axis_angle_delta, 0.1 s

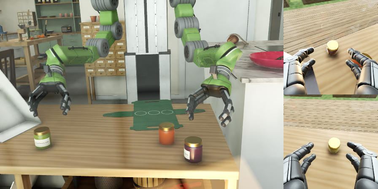R 676 -296 113, 76 9 -64, 12 -99 0, 88, tips 18 -52 147, 18 51 147, -18 51 147, -18 -51 147. L 749 238 113, 67 -37 -64, -48 -88 0, 88, tips 18 52 147, 18 -52 146, -18 -52 146, -18 52 146. Base. Camera 1538 125 419, -95 -10 -28, -9 99 -4

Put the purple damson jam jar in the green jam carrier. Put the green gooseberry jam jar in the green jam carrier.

right position: 0.1 0.0 -0.5; rotation: -0.70 0.71 0.05 0.1; gripper: 8.8; thumb: 0.0 0.0 0.0; index: 0.0 0.0 0.0; middle: 0.0 0.0 0.0; ring: 0.0 0.0 0.0
left position: 0.1 0.0 -0.5; gripper: 8.8; thumb: 0.0 0.1 0.1; index: 0.0 0.0 0.0; middle: 0.0 0.0 0.0; ring: 0.0 0.0 0.0
base: 0.0 0.0 0.0
